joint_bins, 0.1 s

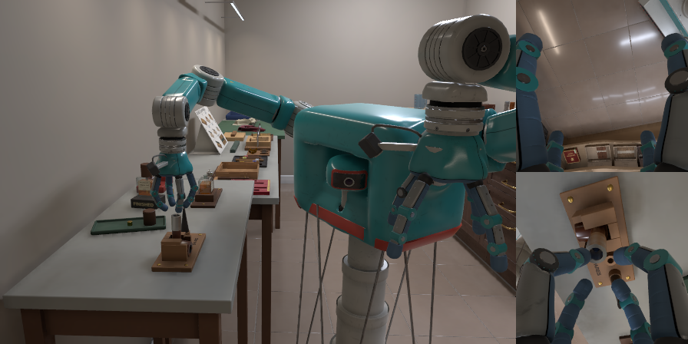R joints 109 39 -95 82 113 -80 150, 501 -97 135, 0 -1 -100, 1 -100 1, 33, tips 0 -23 123, 24 0 123, 0 23 123, -23 0 123. L joints 136 106 -118 105 -68 100 -69, 350 492 245, 0 0 -100, 0 -100 0, 126, tips 0 73 123, 73 0 123, 0 -73 123, -73 0 123. Torso joints 422. Base. Camera 757 801 441, -45 -86 -24, -89 46 0

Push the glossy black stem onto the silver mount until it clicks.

127 134 130 136 126 128 116 67 128 128 128 128 128 128 128 128 128 128 128 128 128 128 128 128 128 128 128 255 128 128 128 128 128 128 128 128 128 128 128 128 128 128 128 128
